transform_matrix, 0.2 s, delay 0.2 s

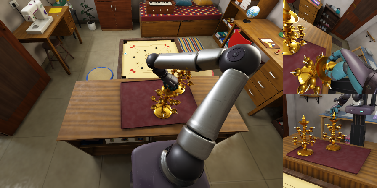R 489 -78 1091, 1 0 -100, -32 -95 -1, 21, tips 14 29 124, 23 64 125, 6 65 125, -10 41 56, -22 42 51. Base. Head -6 54. Camera 16 147 1717, 58 -6 -81, -10 -100 0
matrix: 0.949 -0.317 0.009 0.489 -0.317 -0.949 0.003 -0.078 0.007 -0.006 -1.000 1.091; gripper: 0.021; thumb: 0.014 0.029 0.124; index: 0.023 0.064 0.125; middle: 0.006 0.065 0.125; ring: -0.010 0.041 0.056; little: -0.022 0.042 0.051
base: 0.000 0.000 0.000
head: -0.099 0.951

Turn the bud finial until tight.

matrix: 0.228 -0.974 0.006 0.488 -0.974 -0.228 -0.002 -0.078 0.003 -0.005 -1.000 1.091; gripper: 0.006; thumb: 0.017 0.051 0.117; index: 0.022 0.055 0.122; middle: 0.005 0.055 0.121; ring: -0.011 0.043 0.055
head: -0.099 0.950
